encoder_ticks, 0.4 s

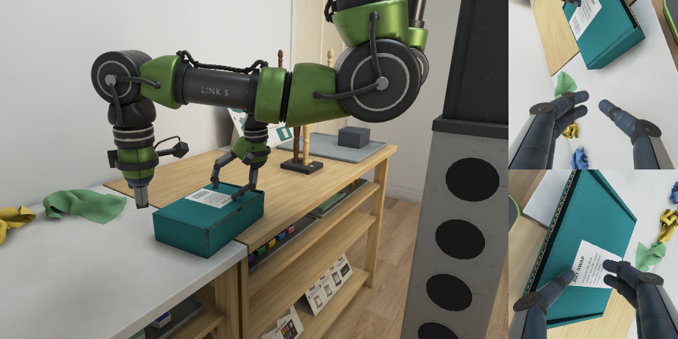R joints -41 -4 91 0 -91 3, 402 52 110, 46 36 -81, 64 49 58, 40, tips 0 -35 148, 12 22 147, -12 22 146. L joints 30 -18 115 2 -96 -62, 392 302 189, 57 -35 -74, -63 39 -67, 14, tips 0 16 145, 12 -15 146, -12 -15 146. Torso joints 844. Base. Camera -152 657 436, 57 -75 -32, -80 -60 -1
1586,1998,3087,2053,1012,2081,40,0,-35,148,12,22,147,-12,22,146,2390,1843,3358,2071,956,1348,14,0,16,145,12,-15,146,-12,-15,146,844,0,0,2048

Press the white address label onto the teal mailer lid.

1588,2013,3041,2051,1046,2080,28,0,-24,146,12,22,147,-12,22,146,2389,1844,3356,2072,956,1348,14,0,16,145,12,-14,146,-12,-14,147,843,0,0,2048
